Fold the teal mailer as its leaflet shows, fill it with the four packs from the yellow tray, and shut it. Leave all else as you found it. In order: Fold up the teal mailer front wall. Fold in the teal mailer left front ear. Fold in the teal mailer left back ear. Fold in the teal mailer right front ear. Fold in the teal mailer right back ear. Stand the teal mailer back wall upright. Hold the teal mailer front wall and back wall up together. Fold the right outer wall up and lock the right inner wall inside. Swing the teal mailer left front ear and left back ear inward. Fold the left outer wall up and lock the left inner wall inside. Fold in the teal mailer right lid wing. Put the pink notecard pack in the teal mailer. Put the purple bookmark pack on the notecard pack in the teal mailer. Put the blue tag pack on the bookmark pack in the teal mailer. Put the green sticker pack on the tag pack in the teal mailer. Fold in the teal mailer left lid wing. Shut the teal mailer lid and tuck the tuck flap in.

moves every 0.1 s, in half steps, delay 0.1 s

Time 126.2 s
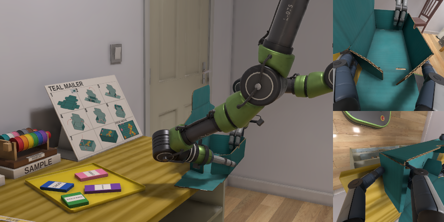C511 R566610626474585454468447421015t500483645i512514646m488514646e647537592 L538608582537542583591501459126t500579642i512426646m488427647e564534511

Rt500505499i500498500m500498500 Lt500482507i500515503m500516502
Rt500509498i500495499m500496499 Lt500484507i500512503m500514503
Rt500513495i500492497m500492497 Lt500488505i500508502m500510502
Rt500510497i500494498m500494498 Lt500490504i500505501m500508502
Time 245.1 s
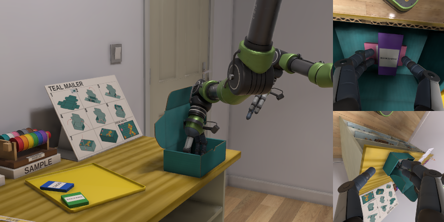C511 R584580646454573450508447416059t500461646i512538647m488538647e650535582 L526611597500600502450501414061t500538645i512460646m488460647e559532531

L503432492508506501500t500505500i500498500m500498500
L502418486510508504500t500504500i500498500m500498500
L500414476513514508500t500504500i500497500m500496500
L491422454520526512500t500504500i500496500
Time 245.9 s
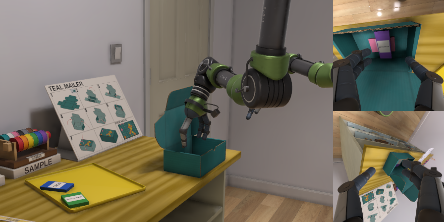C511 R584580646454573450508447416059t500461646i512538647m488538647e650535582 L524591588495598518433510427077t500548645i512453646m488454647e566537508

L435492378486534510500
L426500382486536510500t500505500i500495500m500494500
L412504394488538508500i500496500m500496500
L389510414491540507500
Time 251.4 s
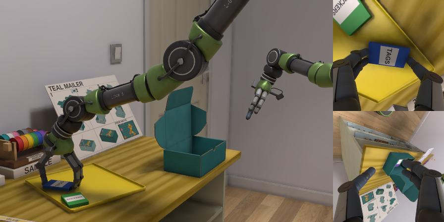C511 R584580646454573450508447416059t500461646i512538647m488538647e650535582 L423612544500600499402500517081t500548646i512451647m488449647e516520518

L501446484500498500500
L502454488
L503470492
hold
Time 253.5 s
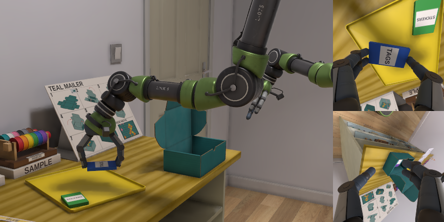C511 R584580646454573450508447416059t500461646i512538647m488538647e650535582 L457597547499600505405501467081t500548646i512451647m488449647e549535511

L675470519509426497500
L677470519509426497500
L677472523511428498500
L666474538513438496500
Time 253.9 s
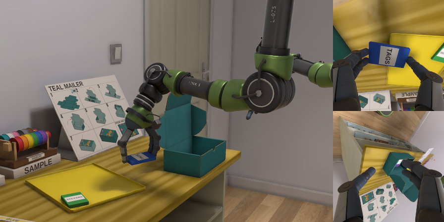C511 R584580646454573450508447416059t500461646i512538647m488538647e650535582 L485593551496599509426503433081t500548646i512451647m488449647e565537503

L651480558513452496500
L629488590515472494500
L610494620515488492500
L594498643512500490500
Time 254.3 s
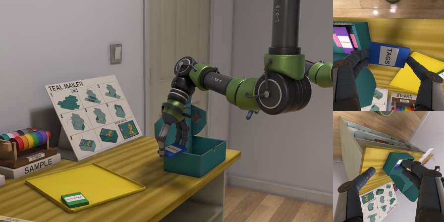C511 R584580646454573450508447416059t500461646i512538647m488538647e650535582 L508590561493599515445509417081t500548646i512451647m488449647e571537496

L586502654508504487500
L578512651502506490500
L570524639495504493500
L556542613487502496500
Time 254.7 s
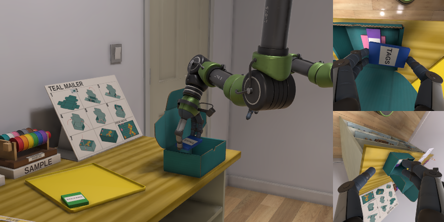C511 R584580646454573450508447416059t500461646i512538647m488538647e650535582 L521591585498598519445515418081t500548646i512451647m488449647e566537506

L541556584484500499500
L524566549486500500500
L512570524490500498500
L505562509490496498500
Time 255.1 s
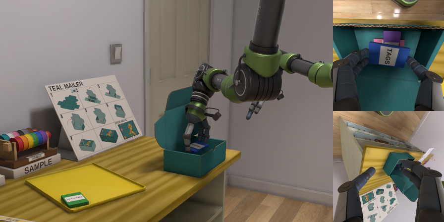C511 R584580646454573450508447416059t500461646i512538647m488538647e650535582 L527600598499599510445508417081t500548646i512451647m488449647e562535523

L502550502488492498500
L502532500486490498500
L500520500486490498500
hold
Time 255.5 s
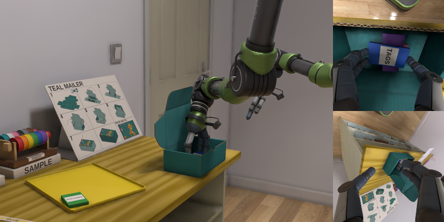C511 R584580646454573450508447416059t500461646i512538647m488538647e650535582 L528608599500600504448503414081t500548646i512451647m488449647e560533529

L500504498494496499500t500493500i500506500m500507500
Lt500498500i500502500m500502500
Lt500501500i500499500m500499500
Lt500502500i500498500m500498500
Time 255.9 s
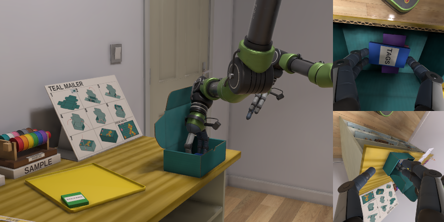C511 R584580646454573450508447416059t500461646i512538647m488538647e650535582 L528609599500600500451500413082t500549646i512450647m488449647e559532533

Lt500501500i500499500m500499500
L500498498504502501500t500501500i500498500m500499500
L500496498508506501500t500507500i500494500m500494500
L503486496510508502500
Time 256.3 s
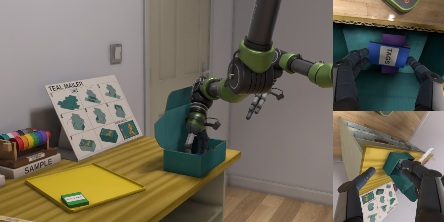C511 R584580646454573450508447416059t500461646i512538647m488538647e650535582 L528609599500600501450501413086t500551646i512448647m488447647e559532533

L503470494512508502500i500497500m500497500
L502444490512510502500m500501500
L501422480513512504500t500498500i500502500m500503500
L492414462517518509500i500501500m500501500
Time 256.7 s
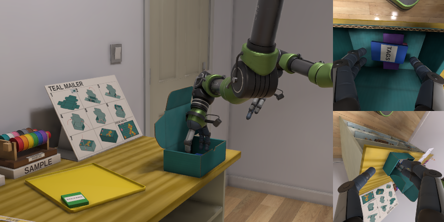C511 R584580646454573450508447416059t500461646i512538647m488538647e650535582 L528603598499600507446506416096t500557646i512444647m488443647e561534527

L482416438520524513500t500493500i500504500m500503500
L465434409518528515500t500499500i500500499m500501500
L450452384510526514500t500496500i500504500m500504500
L436472364500520510500t500500499i500499500m500499500
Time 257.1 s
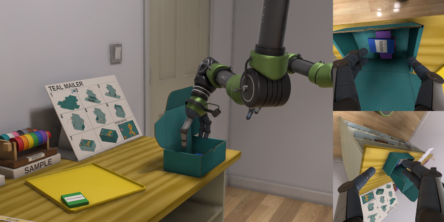C511 R584580646454573450508447416059t500461646i512538647m488538647e650535582 L525591589495598517435510425090t500553646i512446647m488445647e565537512

L423486353490514509500t500496500i500503500m500502500
L411498355487512506500t500501500m500502500
L397506365487512504500t500497500m500502500
L380516381488514502500t500501500m500502500
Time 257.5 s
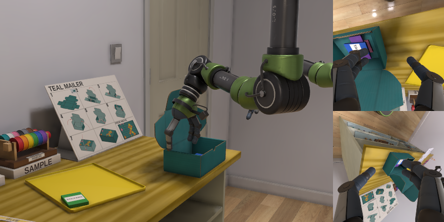C511 R584580646454573450508447416059t500461646i512538647m488538647e650535582 L512589566492599515428505431086t500551645i512449647m488447647e571537496

L366522392490514500500t500497500i500504500m500503500
L354526401490516498500m500504500
L347528406490514498500t500498500i500501500m500500499
L345528407490514498500t500495500i500504500m500503500
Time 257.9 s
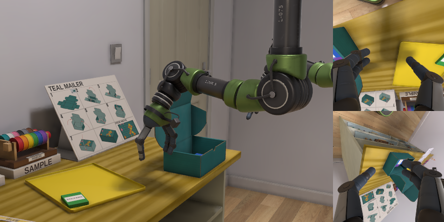C511 R584580646454573450508447416059t500461646i512538647m488538647e650535582 L491592549495599510423502437080t500548645i512452647m488451647e573537496

L345528409490514498500t500499500i500502500m500503500
L345528409490516496500t500497500i500503500
L345528409490516496500t500501500i500499500
L346528412490514498500i500499500
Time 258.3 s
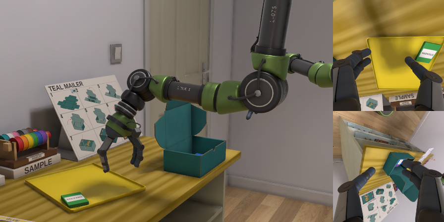C511 R584580646454573450508447416059t500461646i512538647m488538647e650535582 L467597535498600505418501443075t500546645i512454647m488453647e562537504

L356526417490514498500i500499500
L382520432t500501500
L411512449494508499500
L448506469
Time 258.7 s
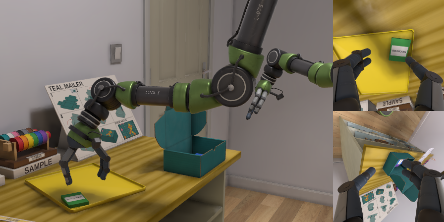C511 R584580646454573450508447416059t500461646i512538647m488538647e650535582 L445601522500600501414501449076t500547645i512454647m488453647e545534508

hold
hold
L500498498
hold
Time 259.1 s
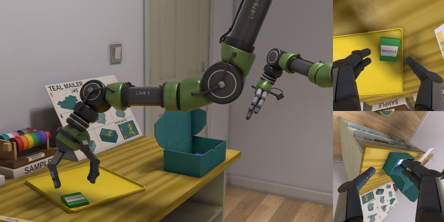C511 R584580646454573450508447416059t500461646i512538647m488538647e650535582 L440602519500600500413500450077t500547645i512454647m488453647e539533508

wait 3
L500500500
hold
hold
L502498500
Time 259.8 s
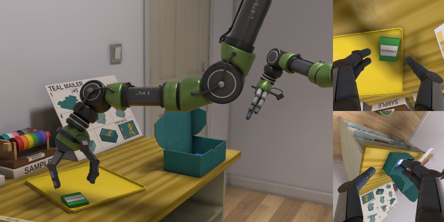C511 R584580646454573450508447416059t500461646i512538647m488538647e650535582 L440602520500600500413500450077t500547645i512454647m488453647e538532508

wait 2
L505510507499500506500
L508524515496500510500t500497500i500504500m500504500
L512538524494500513500i500503500m500502500
L514546527491500515500i500503500m500503500
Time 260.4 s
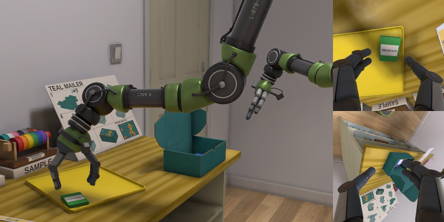C511 R584580646454573450508447416059t500461646i512538647m488538647e650535582 L440604521497600499413497450074t500546645i512455647m488455647e539533509

L511542522t500497500i500502500m500502500
L508536513495500507500t500493500i500505500m500506500
L503528505t500499500i500501500m500501500
L502522500500500502500t500502500
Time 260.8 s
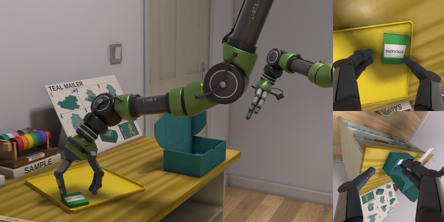C511 R584580646454573450508447416059t500461646i512538647m488538647e650535582 L441611524491599495414490451065t500541646i512459647m488459647e540533510

L502514498i500498500
L504506501t500499500i500501500m500501500
L506506501500500502500m500502500
Lt500496500i500504500m500504500
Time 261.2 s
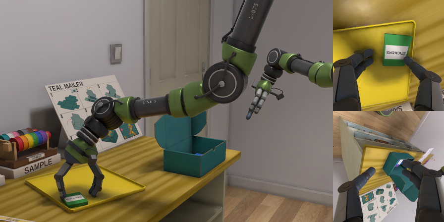C511 R584580646454573450508447416059t500461646i512538647m488538647e650535582 L441613525491599495414490451067t500543645i512459646m488458646e540533510

L506504501i500503500m500503500
L506504499t500493499i500505500m500505500
L506504499t500489499i500508500m500508500
Lt500500501i500501500m500501500
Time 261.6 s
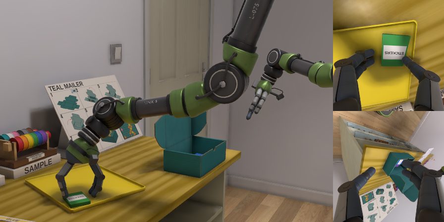C511 R584580646454573450508447416059t500461646i512538647m488538647e650535582 L442613525490599495414489451059t500538645i512462646m488462646e540533510

L501500496t500504501i500498501
L495496493503500496500t500506501m500497501
L491500492506500487500t500505500i500496500
L489504492512500480500t500504500i500497500m500499500
